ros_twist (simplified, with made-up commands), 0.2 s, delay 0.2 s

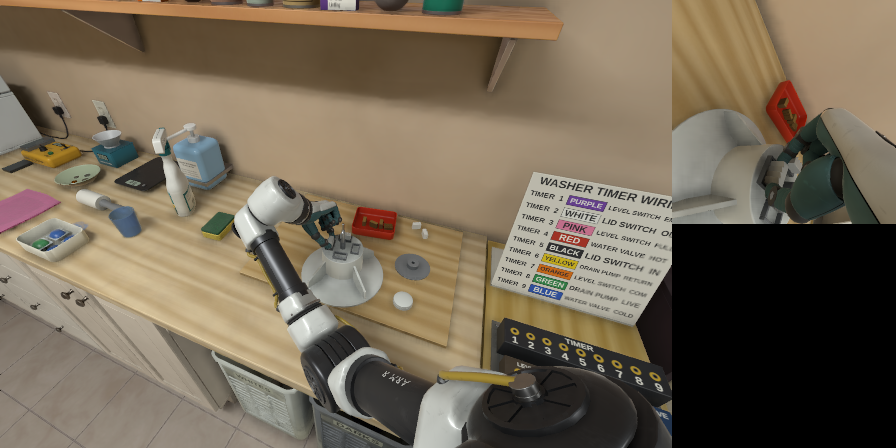R 517 -352 1027, -35 -31 -88, 67 -75 0, 11, tips 15 28 124, 15 64 125, 6 45 62, -10 43 55, -22 42 51. Base. Head -35 40. Camera 64 -52 1537, 62 -44 -65, -57 -82 0

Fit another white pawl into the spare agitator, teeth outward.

twist: {linear: {x: 0.000, y: 0.000, z: 0.000}, angular: {x: 0.00, y: 0.00, z: 0.00}}
gripper: {position: 0.000}
thumb: {thumb_x: 0.000, thumb_y: 0.000, thumb_z: 0.000}
index: {index_x: 0.000, index_y: 0.000, index_z: 0.000}
middle: {middle_x: 0.000, middle_y: 0.000, middle_z: 0.000}
ring: {ring_x: 0.000, ring_y: 0.000, ring_z: 0.000}
little: {little_x: 0.000, little_y: 0.000, little_z: 0.000}
cmd_vel: {linear: {x: 0.000, y: 0.000}, angular: {z: 0.00}}
head: {pan: 0.00, tilt: 0.00}
